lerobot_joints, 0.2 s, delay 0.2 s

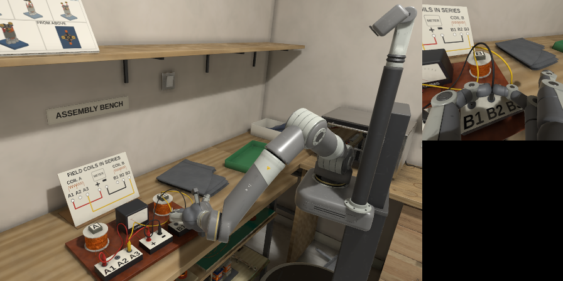R joints -80 54 -16 89 147 -84 72, 503 425 76, 78 -50 -37, -54 -84 0, 1, tips 0 -14 157, 30 106 172, 0 10 159, -30 110 169. Torso joints 657. Base. Camera -45 1245 743, 45 -82 -36, -87 -50 5
{"j1.pos": -79.5, "j2.pos": 54.3, "j3.pos": -16.2, "j4.pos": 88.9, "j5.pos": 146.5, "j6.pos": -83.9, "j7.pos": 71.9, "grip.pos": 0, "thumb_x.pos": 0.0, "thumb_y.pos": -14.2, "thumb_z.pos": 157.0, "index_x.pos": 30.3, "index_y.pos": 105.8, "index_z.pos": 171.7, "middle_x.pos": 0.0, "middle_y.pos": 9.7, "middle_z.pos": 159.1, "ring_x.pos": -30.3, "ring_y.pos": 109.8, "ring_z.pos": 168.7, "t1.pos": 656.9, "forward.pos": 0.0, "left.pos": 0.0, "turn_left.pos": 0.0}

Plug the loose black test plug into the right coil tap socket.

{"j1.pos": -79.5, "j2.pos": 55.0, "j3.pos": -16.1, "j4.pos": 88.7, "j5.pos": 146.5, "j6.pos": -83.7, "j7.pos": 72.2, "grip.pos": 0, "thumb_x.pos": 0.0, "thumb_y.pos": -1.2, "thumb_z.pos": 150.0, "index_x.pos": 30.3, "index_y.pos": 107.8, "index_z.pos": 170.2, "middle_x.pos": 0.0, "middle_y.pos": -10.4, "middle_z.pos": 146.0, "ring_x.pos": -30.3, "ring_y.pos": 99.0, "ring_z.pos": 174.3, "t1.pos": 656.4, "forward.pos": 0.0, "left.pos": 0.0, "turn_left.pos": 0.0}
